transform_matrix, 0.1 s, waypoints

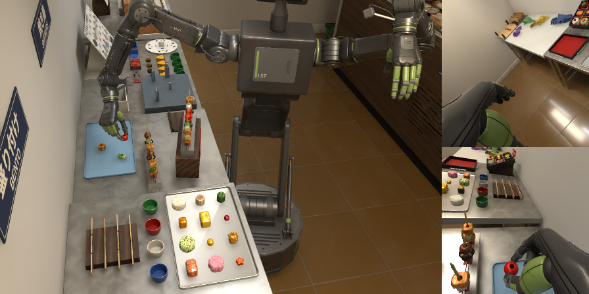R 272 -568 145, 10 40 -91, 97 -24 0, 10, tips 15 28 124, 16 63 125, 6 44 69, -9 40 61, -21 40 56. L 483 289 553, 0 0 -100, -100 0 0, 96, tips 15 12 123, 21 -106 124, 4 -106 125, -13 -107 122, -28 -104 102. Base. Camera 1566 -160 1161, -78 -2 -63, -5 100 3
right matrix: 0.214 0.972 0.100 0.272 0.885 -0.236 0.401 -0.568 0.413 0.003 -0.911 0.145; gripper: 0.010; thumb: 0.015 0.028 0.124; index: 0.016 0.063 0.125; middle: 0.006 0.044 0.069; ring: -0.009 0.040 0.061; little: -0.021 0.040 0.056
left matrix: 0.000 -1.000 -0.003 0.483 -1.000 0.000 0.000 0.289 0.000 0.003 -1.000 0.553; gripper: 0.096; thumb: 0.015 0.012 0.123; index: 0.021 -0.106 0.124; middle: 0.004 -0.106 0.125; ring: -0.013 -0.107 0.122; little: -0.028 -0.104 0.102
base: 0.000 0.000 0.000

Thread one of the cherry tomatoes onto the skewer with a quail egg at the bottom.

right matrix: -0.092 0.995 -0.049 0.264 0.904 0.104 0.414 -0.523 0.417 -0.006 -0.909 0.181; gripper: 0.000; thumb: 0.015 0.034 0.123; index: 0.016 0.057 0.124; middle: 0.006 0.044 0.070
left matrix: 0.000 -1.000 -0.002 0.482 -1.000 0.000 -0.001 0.288 0.001 0.002 -1.000 0.553
base: -0.001 0.001 0.000
